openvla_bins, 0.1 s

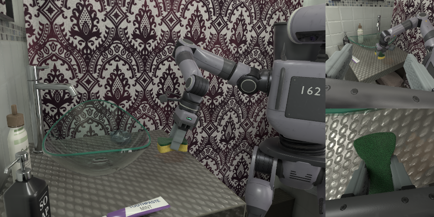R 36 117 796, -36 91 19, -15 -26 95, 39. L 551 -151 575, -97 -2 24, 24 -12 96, 94. Camera 400, 3 -97 -25

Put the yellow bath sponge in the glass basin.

128 128 128 128 128 128 102 128 128 128 128 128 128 255
